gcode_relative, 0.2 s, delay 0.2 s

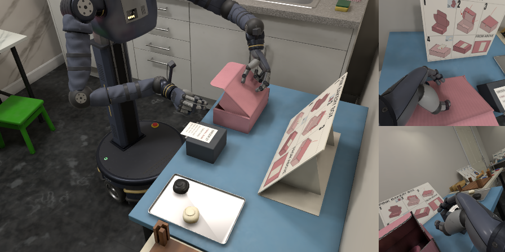R 552 -78 120, 85 46 -26, 53 -77 36, 20, tips 16 29 124, 23 65 126, 6 64 125, -10 40 66, -21 39 59. L 635 110 145, -11 -67 -73, -88 -28 39, 48, tips 14 -15 124, 24 -78 126, 6 -78 125, -10 -40 66, -22 -39 59. Base. Camera 1228 -882 890, -53 56 -64, 75 67 -3

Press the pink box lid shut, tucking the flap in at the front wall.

T1 G91 G1 X-7.3 Y1.5 Z5.1 A-7.3 B-0.8 C3.5 S20.0
T2 G91 G1 X-5.8 Y-1.4 Z-10.4 A0.3 B-2.8 C-0.1 S47.0
T2 M100 (thumb) -0.3 0.7 1.0
